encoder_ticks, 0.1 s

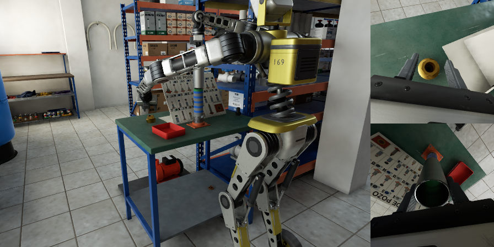R joints 107 -7 -84 61 -77 102 -165, 443 90 373, 0 0 -100, -82 58 0, 59. L joints 68 41 -90 50 -59 30 -48, 660 295 82, 59 -39 -70, -55 -83 0, 56. Torso joints 434. Base. Camera -651 853 426, 81 -50 -30, -53 -85 -2
3271,1969,1096,2739,1177,3208,176,59,2818,2512,1027,2615,1377,2390,1499,56,434,0,0,2048

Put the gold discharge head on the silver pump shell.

3256,1977,1088,2762,1170,3194,187,48,2797,2501,1024,2604,1374,2358,1511,56,434,0,0,2048
